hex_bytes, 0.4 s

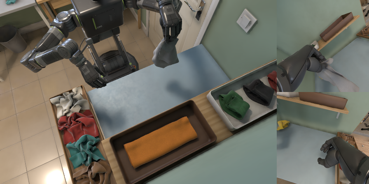R -196 782 415, 45 88 13, 35 -4 -93, 28, tips 15 25 124, 21 68 125, 4 68 125, -12 69 121, -27 71 109. L 111 611 517, 10 94 -33, -27 34 90, 2, tips 16 -36 125, 20 -54 127, 3 -51 126, -13 -47 122, -28 -49 109. Base. Camera 1043, -3 92 40, 100 3 0

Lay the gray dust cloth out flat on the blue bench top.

800800800800800800B3F8008008008008008008008008008008008008008008007F780980B800800800FFF800800800800800800800800800800800800800800800800800800
